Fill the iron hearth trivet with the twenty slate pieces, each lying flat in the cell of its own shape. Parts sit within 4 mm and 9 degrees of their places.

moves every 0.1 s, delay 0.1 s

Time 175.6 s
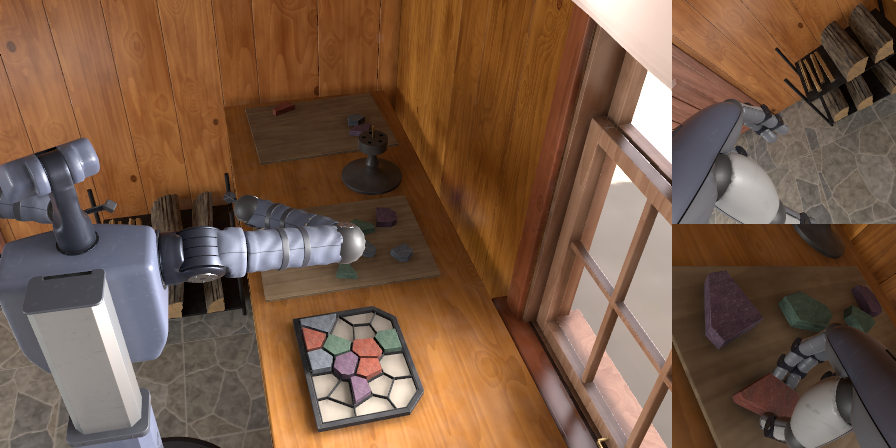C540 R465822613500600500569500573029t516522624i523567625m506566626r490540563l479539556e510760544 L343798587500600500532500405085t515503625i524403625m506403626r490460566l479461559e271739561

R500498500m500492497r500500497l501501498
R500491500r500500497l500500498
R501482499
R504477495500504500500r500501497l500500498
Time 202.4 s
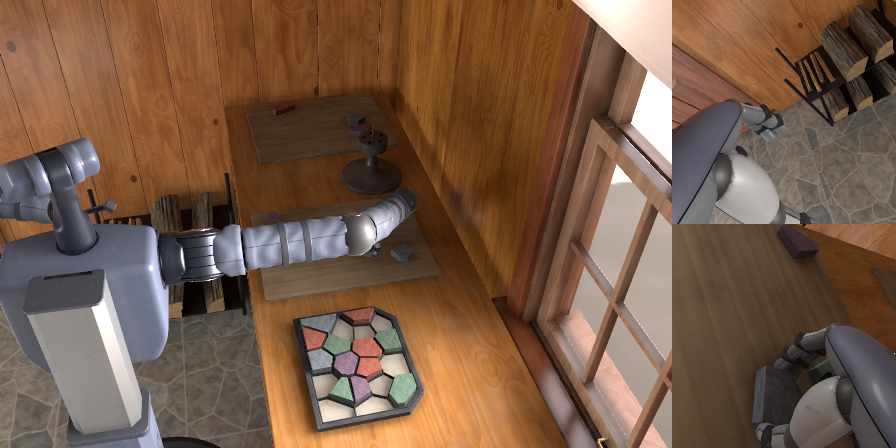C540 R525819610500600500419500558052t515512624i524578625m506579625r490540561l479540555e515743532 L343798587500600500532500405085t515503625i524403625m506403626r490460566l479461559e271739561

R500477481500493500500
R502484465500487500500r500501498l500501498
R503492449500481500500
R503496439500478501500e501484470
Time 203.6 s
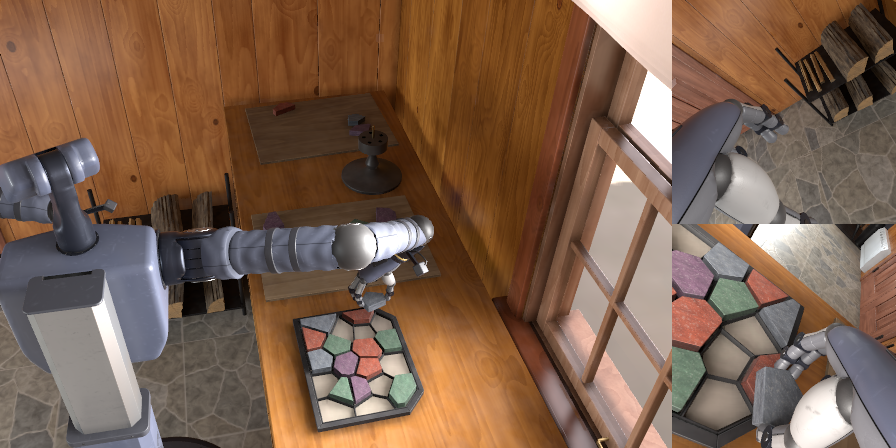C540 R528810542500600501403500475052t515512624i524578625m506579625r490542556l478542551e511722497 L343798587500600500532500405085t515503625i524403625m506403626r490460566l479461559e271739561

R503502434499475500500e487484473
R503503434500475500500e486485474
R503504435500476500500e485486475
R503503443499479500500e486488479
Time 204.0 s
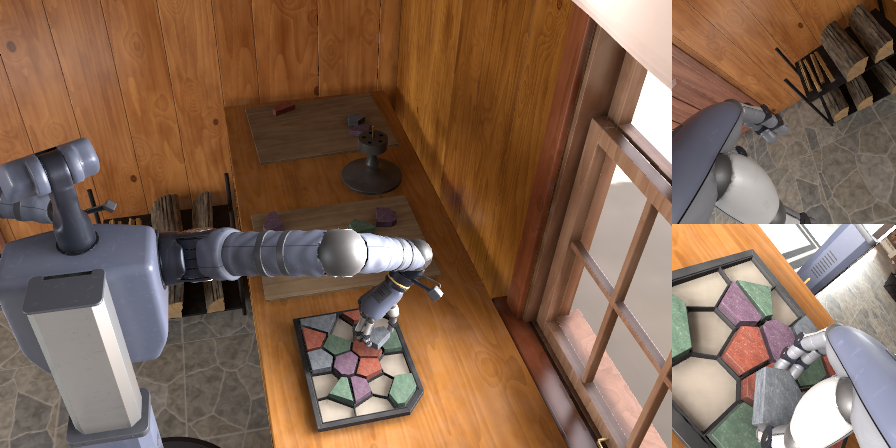C540 R530812513500600501419501441051t515512624i524578625m506579625r490542556l478542551e505715485 L343798587500600500532500405085t515503625i524403625m506403626r490460566l479461559e271739561

R503503454499483500500e488491484
R502503469499488500500e492494490
R501503482499493500500
R501502492499496500500
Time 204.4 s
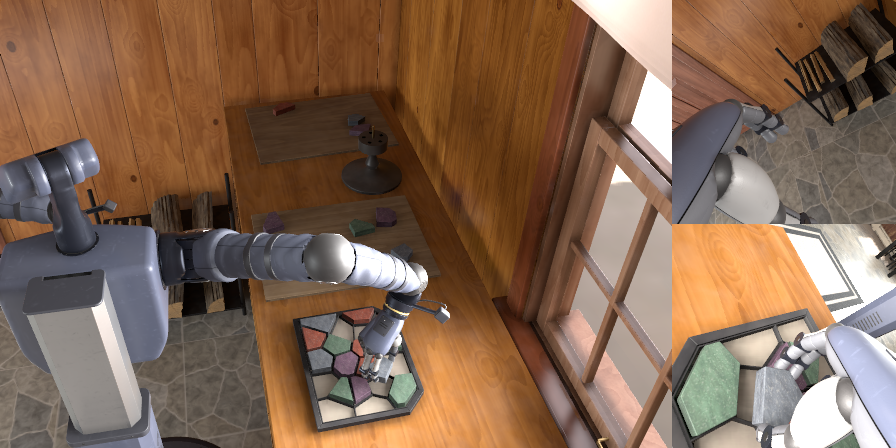C540 R530813496500600501434500425051t515512624i524578625m506579625r490542556l478542551e501712480 L343798587500600500532500405085t515503625i524403625m506403626r490460566l479461559e271739561

hold
hold
hold
R500503500501501501500
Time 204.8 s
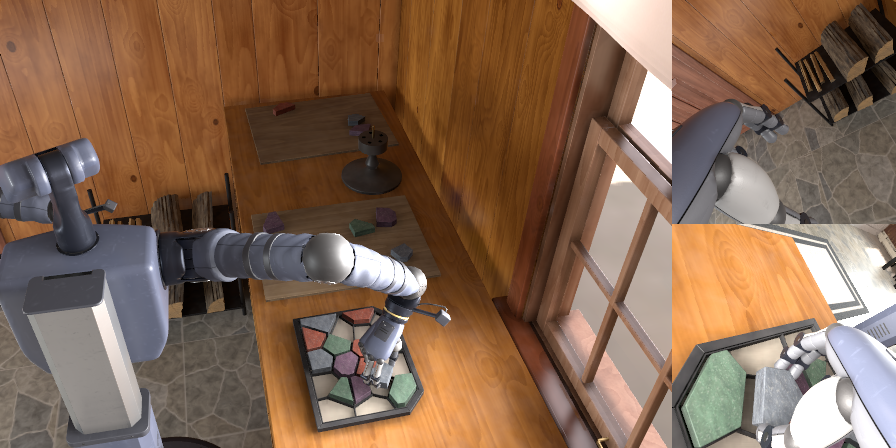C540 R531814494499600500436500423051t515512624i524578625m506579625r490542556l478542551e501712480 L343798587500600500532500405085t515503625i524403625m506403626r490460566l479461559e271739561

R501507500502501503500
R501509500
R501508500501500501500
R500504500
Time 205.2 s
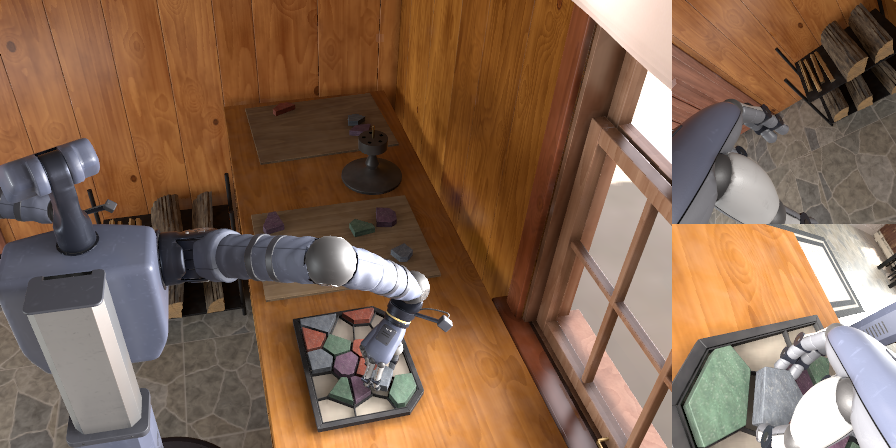C540 R531817494496600502436499423051t515512624i524578625m506579625r490542556l478542551e502715481 L343798587500600500532500405085t515503625i524403625m506403626r490460566l479461559e271739561

hold
hold
hold
R500501500t501511499i499495500m500494499r500501500
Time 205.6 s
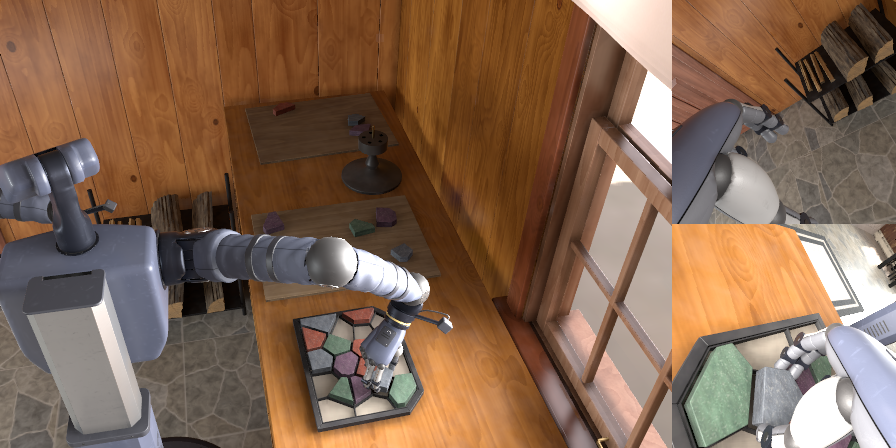C540 R531817494497600502436500423051t515512624i524578625m506579625r490542556l478542551e502715480 L343798587500600500532500405085t515503625i524403625m506403626r490460566l479461559e271739561

Rt500504500i500498500m500498500
Rt500499500i500501500m500501500r500499500
R500498499t500498500i500502500m500502500r500499500
R500497499t500497500i500503500m500503500
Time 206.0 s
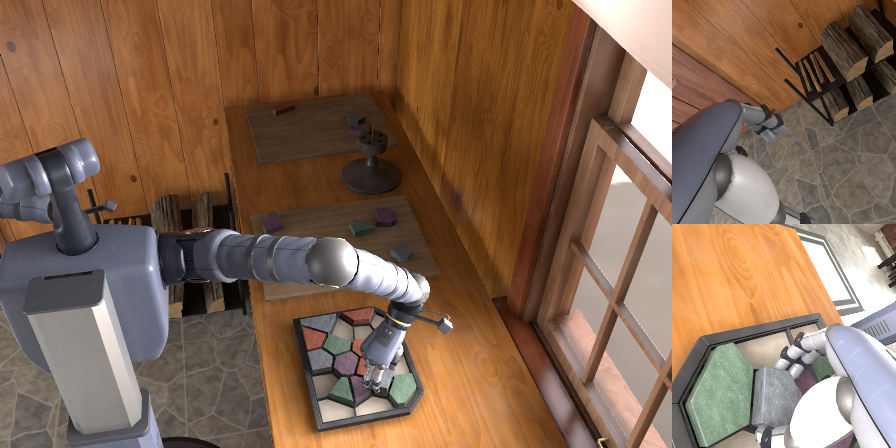C540 R531818494497600502436500423055t515510625i524580625m506580626r490542556l478542551e503715481 L343798587500600500532500405085t515503625i524403625m506403626r490460566l479461559e271739561

R500496500t500496500i500505500m500505500
R500494500i500506500m500506500r500498503l500499501
R500491502r500499506l501498505
R501488508500497500500l500498504
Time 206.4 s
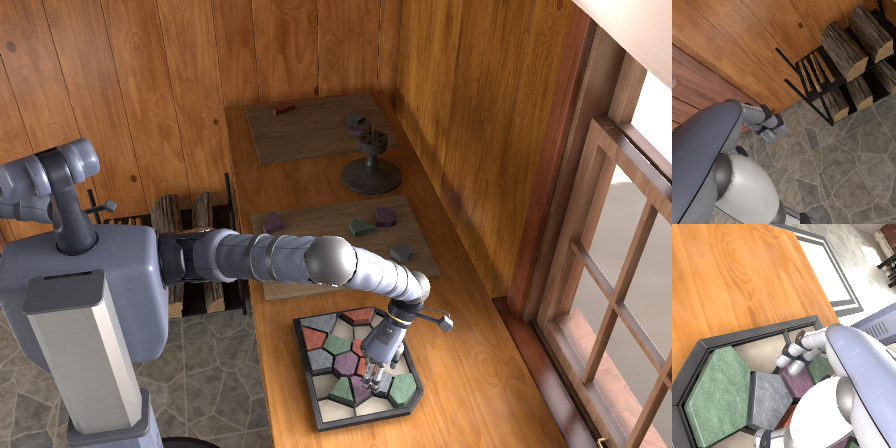C540 R531815495497600502436500423065t515507625i524586626m506587626r490540559l478541553e502714480 L343798587500600500532500405085t515503625i524403625m506403626r490460566l479461559e271739561

R502487517500494500500r500500503l501499506
R506490534500489500500r500500502e508501515
R509494550499485500500r500500502l501499504e514507524
R511497559499482499500r500500502l500500502e518511533
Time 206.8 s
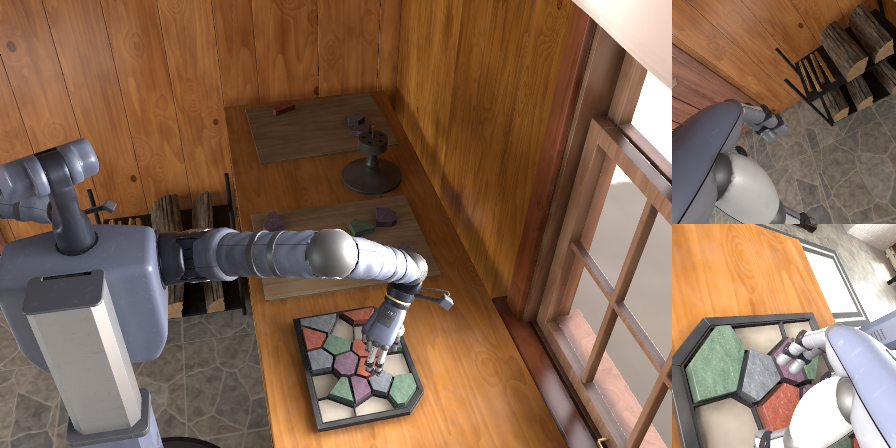C540 R534810508496600501448499414066t515506625i524587626m506587626r490540564l479539559e505714487 L343798587500600500532500405085t515503625i524403625m506403626r490460566l479461559e271739561

R512499563500481499500r500500502l500500501e517512537
R511499563500481499500r500500502e516516538
R511499563500480499500e515521538
R511499563500480499500
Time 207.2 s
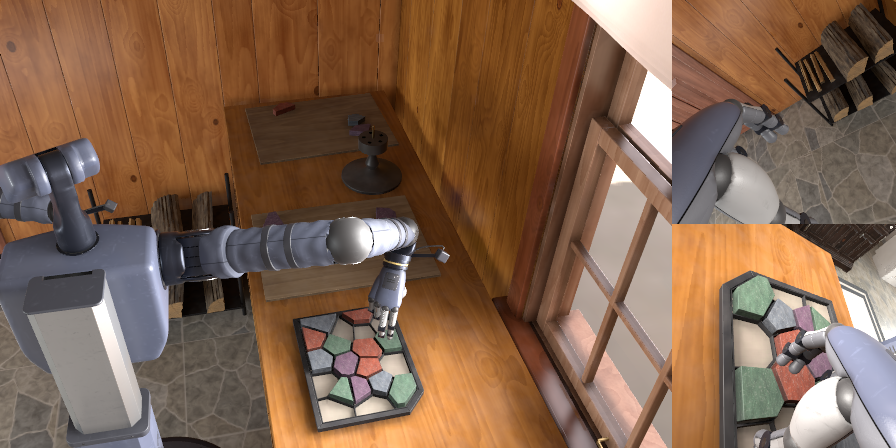C540 R538810532497600500472499404066t515506625i524587626m506587626r490540566l479539560e511718499 L343798587500600500532500405085t515503625i524403625m506403626r490460566l479461559e271739561

R511500563501480499500
R511501563501480499500
R512502563500481499500
R512502562500481499500
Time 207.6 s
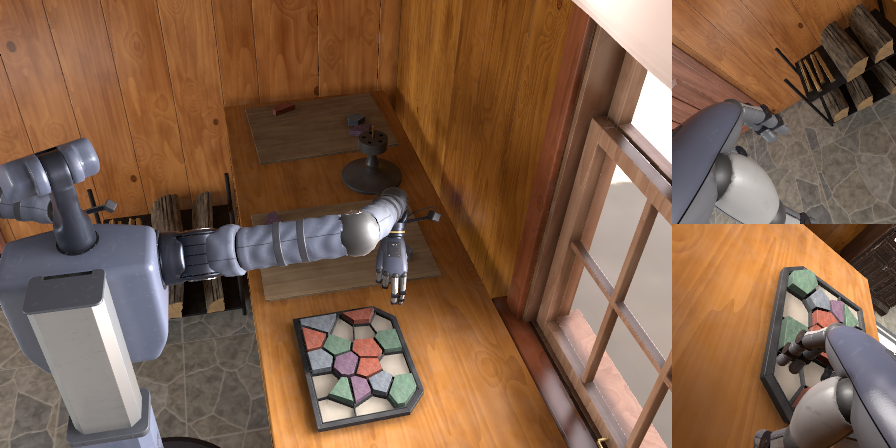C540 R544810564498600499505499400066t515506625i524587626m506587626r490540566l479539560e516733522 L343798587500600500532500405085t515503625i524403625m506403626r490460566l479461559e271739561

R511503563501480499500
R511504563501480498500
R511504561501480498500
R510504554501483498500
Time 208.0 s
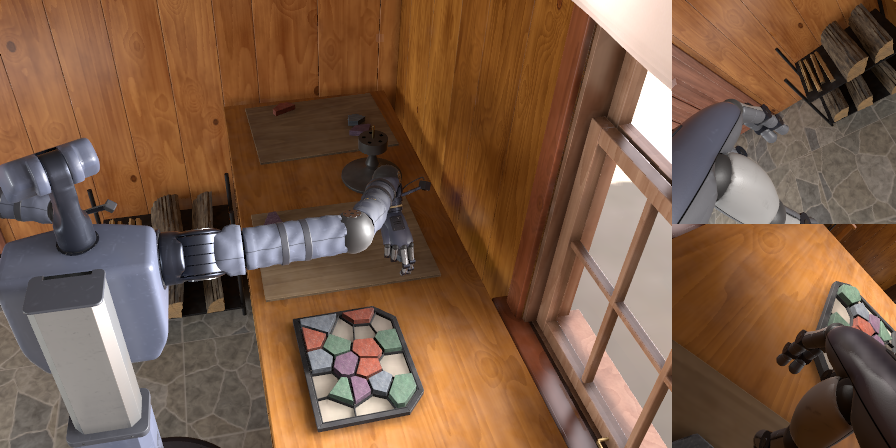C540 R549812591498600499534500406066t515506625i524587626m506587626r490540566l479539560e512749542 L343798587500600500532500405085t515503625i524403625m506403626r490460566l479461559e271739561

R509504544501486498500
R506503530501490498500
R504502518501494499500
R503501508501497499500
